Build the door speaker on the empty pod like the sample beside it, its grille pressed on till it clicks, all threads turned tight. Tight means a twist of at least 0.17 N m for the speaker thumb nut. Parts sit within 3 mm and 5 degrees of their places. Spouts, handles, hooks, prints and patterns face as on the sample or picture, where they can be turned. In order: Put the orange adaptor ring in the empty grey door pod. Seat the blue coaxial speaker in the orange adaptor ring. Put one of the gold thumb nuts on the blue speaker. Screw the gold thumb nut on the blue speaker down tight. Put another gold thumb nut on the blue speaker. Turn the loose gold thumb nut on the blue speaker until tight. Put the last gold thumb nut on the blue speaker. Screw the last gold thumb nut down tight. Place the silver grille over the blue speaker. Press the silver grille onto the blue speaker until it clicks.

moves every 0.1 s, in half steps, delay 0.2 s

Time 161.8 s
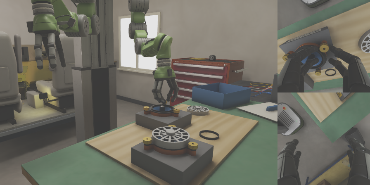C514 R433518417513599491516489402126t518426647i518574647m482574647r482426647e431483494 L534563478511598486578500563029t519523647i518477647m482478646r482522646e508504561

L505498516500378500500
L502498517500378500500
L498498517498378499500
L493498517498378499500
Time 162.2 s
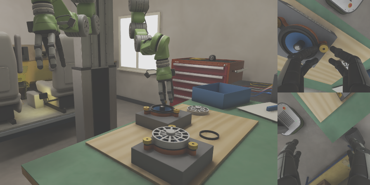C514 R433518417513599491516489402126t518426647i518574647m482574647r482426647e431483494 L535563481518598502492500600029t519523647i518477647m482478646r482522647e508499556

L491498516500378500500
L491498513500378500500e512472473
L487500511500376500500e512478477
L486500509500378500500
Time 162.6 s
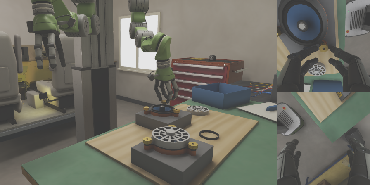C514 R433518417513599491516489402126t518426647i518574647m482574647r482426647e431483494 L534563484512598513426500567029t519523647i518477647m482478646r482522647e510493550

L486498506500378500500
L486498501498378499500
L487498500498386499500
L490498501500426500500e506496501
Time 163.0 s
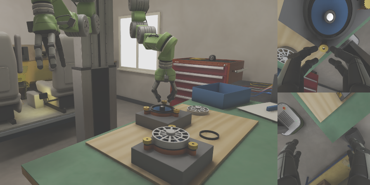C514 R433518417513599491516489402126t518426647i518574647m482574647r482426647e431483495 L530563485498598518401500487029t519523647i518477647m482478646r482522647e512488548

hold
L499498502500496500500
hold
L501500503t500497500i500503500m500502500r500497500
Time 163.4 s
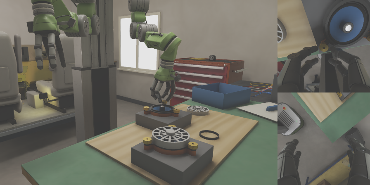C514 R433518417513599491516489402126t518426647i518574647m482574647r482426647e431483494 L529563485491598516416501446029t519523647i518477647m482478646r482522647e513488548

L502504501497500501500t500495500i500505500m500504500r500495500
L502506501t500495500i500505500m500504500
Lt500495500i500505500m500504500r500495500
L501500503t500496500i500501500m500504500
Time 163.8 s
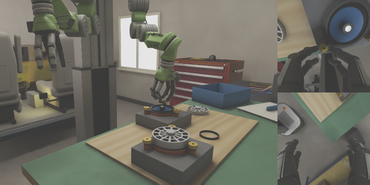C514 R433518417513599491516489402126t518426647i518574647m482574647r482426647e431483494 L529564484490598515416500446023t519519647i518480647m482480646r482519647e513488548

Lt500497499i500504498m500503499r500497499
L501500503500502500500t500493497i500511496m500508497r500492497
L501500503500510500500t500489495i500517493m500513494r500487494
L503500504500524500500t500488495i500518493m500513495r500487494
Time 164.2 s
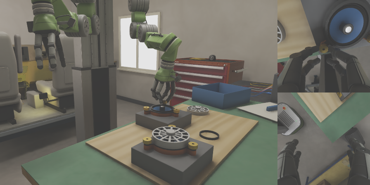C514 R433518417513599491516489402126t518426647i518574647m482574647r482426647e431483494 L529564484490599514416500446020t519517647i518481647m482484646r482515646e513488548

L509500505500560500500t500488495i500518493r500490496
L512498507500596500500r500494498
L514498503500616500500
L515500501500620500500i500517494
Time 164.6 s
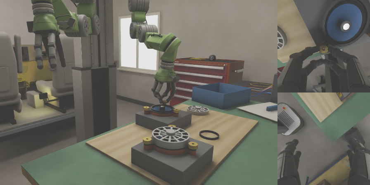C514 R433518417513599491516489402126t518426647i518574647m482574647r482426647e431483494 L530564485495598517404500473018t519517646i518483646m482493642r482506642e512489548

L515500497500620500500
Re501498498 L513498493500620500500e488536518
L511500492500620500500
L509500491500620500500
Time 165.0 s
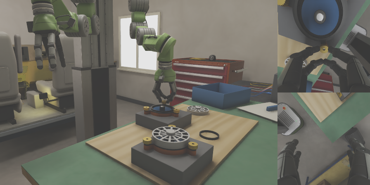C514 R433518417513599491516489402126t518426647i518574647m482574647r482426647e431483494 L534564484511598514422499563018t519517646i518483646m482493643r482505643e510495550

L507500488500620500500
L502500488500620500500
L499500488500620500500
L498500487499620502500
